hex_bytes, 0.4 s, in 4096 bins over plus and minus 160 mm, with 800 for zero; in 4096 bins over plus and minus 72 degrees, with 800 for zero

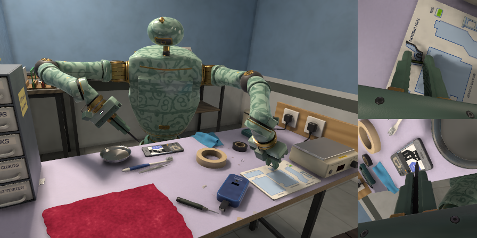R -183 323 746, 71 70 3, -70 71 -4, 5. L 347 388 658, 46 83 32, 57 0 -82, 18. Base. Camera 419, 2 34 94, 100 -5 0

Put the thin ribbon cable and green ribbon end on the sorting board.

800800800800800800FFA7DA7F983F800800800D95800800800
